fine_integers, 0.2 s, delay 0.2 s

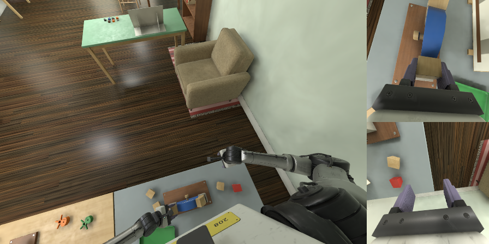R 206 -285 229, 0 0 -100, 99 -13 0, 64. L 67 107 111, -10 -70 -71, -99 13 0, 43. Base. Camera 215 -24 1008, 38 -16 -91, -39 -92 0
20623,-28493,22897,23604,20696,15,6442,6662,10686,11057,16244,-18537,6683,4321,0,0,0

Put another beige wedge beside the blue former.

20644,-28433,22887,23610,20701,31,6442,6399,10444,10142,16191,-18501,6751,3329,2,1,-2
